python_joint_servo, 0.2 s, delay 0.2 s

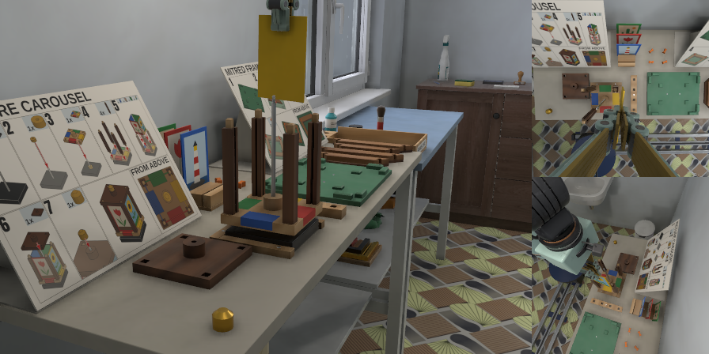R joints 22 28 96 0 54 -13, 741 -286 384, 3 -2 -100, -14 -99 1, 2. Torso joints 144. Camera 329 660 384, 41 -87 -27, -91 -43 0
arm.servo_j([0.381, 0.482, 1.681, -0.006, 0.950, -0.235])
arm.gripper.move(0.002)
torso.move(0.144)

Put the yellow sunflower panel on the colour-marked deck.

arm.servo_j([0.374, 0.471, 1.712, 0.005, 0.956, -0.378])
arm.gripper.move(0.000)
